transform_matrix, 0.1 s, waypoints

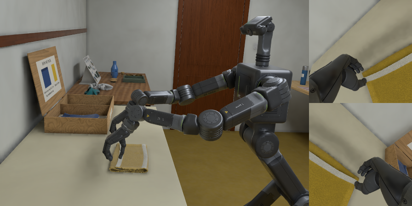R 670 -69 887, -7 0 -100, 100 0 -7, 25, tips 15 27 124, 21 67 125, 4 67 125, -12 67 122, -28 69 109. L 680 186 887, -7 1 -100, -100 0 7, 24, tips 15 -27 124, 21 -67 126, 4 -67 125, -12 -67 122, -27 -69 109. Base. Camera 622 1458 1447, -8 -97 -24, -100 7 5
right matrix: -0.002 0.998 -0.066 0.670 1.000 0.002 0.000 -0.069 0.000 -0.066 -0.998 0.887; gripper: 0.025; thumb: 0.015 0.027 0.124; index: 0.021 0.067 0.125; middle: 0.004 0.067 0.125; ring: -0.012 0.067 0.122; little: -0.028 0.069 0.109
left matrix: 0.001 -0.998 -0.067 0.680 -1.000 -0.001 0.008 0.186 -0.008 0.067 -0.998 0.887; gripper: 0.024; thumb: 0.015 -0.027 0.124; index: 0.021 -0.067 0.126; middle: 0.004 -0.067 0.125; ring: -0.012 -0.067 0.122; little: -0.027 -0.069 0.109
base: 0.000 0.000 0.000

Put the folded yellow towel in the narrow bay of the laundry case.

right matrix: -0.002 1.000 -0.028 0.667 1.000 0.002 0.000 -0.068 0.000 -0.028 -1.000 0.902; ring: -0.012 0.066 0.122; little: -0.028 0.067 0.110
left matrix: 0.002 -1.000 0.020 0.678 -1.000 -0.002 0.000 0.186 0.000 -0.020 -1.000 0.902; thumb: 0.015 -0.027 0.125; index: 0.021 -0.066 0.126; ring: -0.013 -0.066 0.122
